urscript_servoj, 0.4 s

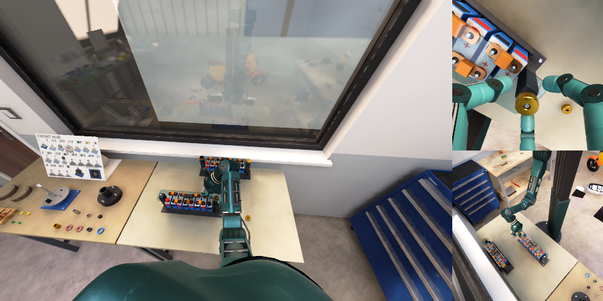R joints -36 23 90 42 -108 104, 375 303 1006, 0 0 -100, 62 -79 0, 48, tips 0 -29 152, 25 15 152, -33 19 154. Torso joints 834. Base. Head 34 46. Camera 95 46 1730, 58 39 -72, 56 -83 0
servoj([-0.6302, 0.3985, 1.5708, 0.7405, -1.8936, 1.8087])
rq_move(173)
set_thumb([0.000, -0.029, 0.152])
set_index([0.025, 0.015, 0.152])
set_middle([-0.033, 0.019, 0.154])
set_torso([0.834])
set_base([0.000, 0.000, 0.0000])
set_head([0.5991, 0.8011])

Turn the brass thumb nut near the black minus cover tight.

servoj([-0.6759, 0.3934, 1.5752, 0.7322, -1.8656, 1.8435])
rq_move(184)
set_middle([-0.025, 0.014, 0.152])
set_base([0.000, 0.000, -0.0003])
